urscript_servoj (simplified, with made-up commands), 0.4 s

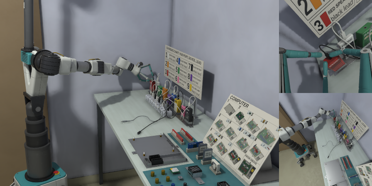R joints 82 -13 -105 24 30 -60 -110, 953 -28 110, 78 -40 -48, -57 -16 -80, 26, tips 0 -18 168, 16 10 168, -18 10 168. Torso joints 293. Base. Camera -624 -1906 796, 58 76 -31, 80 -60 1
servoj([1.4290, -0.2286, -1.8392, 0.4124, 0.5210, -1.0494, -1.9250])
rq_move(217)
set_thumb([0.000, -0.018, 0.168])
set_index([0.016, 0.010, 0.168])
set_middle([-0.018, 0.010, 0.168])
set_torso([0.293])
set_base([0.000, 0.000, 0.0000])

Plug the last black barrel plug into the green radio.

servoj([1.4510, -0.1251, -1.7845, 0.6603, 0.4478, -1.1860, -1.8721])
rq_move(220)
set_index([0.016, 0.009, 0.168])
set_middle([-0.016, 0.010, 0.168])
